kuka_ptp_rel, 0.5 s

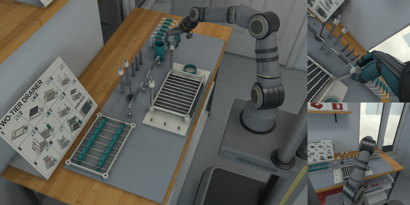R joints 58 25 31 93 10 34 -38, 521 -223 200, 0 0 -100, 100 -3 0, 16, tips 13 23 104, 20 52 105, 5 53 106. Torso joints 576. Base. Camera 156 947 1141, 25 -63 -74, -93 -37 0

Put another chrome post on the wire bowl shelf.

PTP_REL {A1 -36.30, A2 -4.17, A3 -32.07, A4 2.87, A5 -33.68, A6 0.47, A7 73.86}
GRIP(1.5)
